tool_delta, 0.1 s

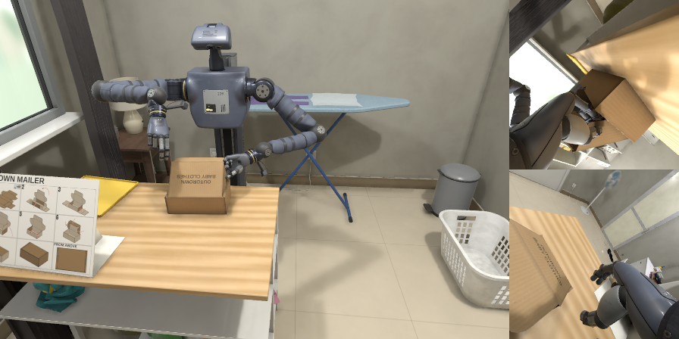R -366 509 1111, -16 98 -8, 33 -3 -94, 60, tips 15 9 124, 24 84 125, 7 84 125, -10 40 66, -21 39 60. L -139 639 1150, -37 4 -93, 90 -24 -36, 0, tips 15 -39 125, 25 -54 126, 6 -51 124, -11 -43 56, -22 -42 51. Base. Camera 745, -2 47 88, 100 3 0

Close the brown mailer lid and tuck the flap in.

R529501491509510510499t500499500i500500500r500500500l500500500 L502500501500501501500t499486495i496513494m500501499r500500500l501501501 B500500500
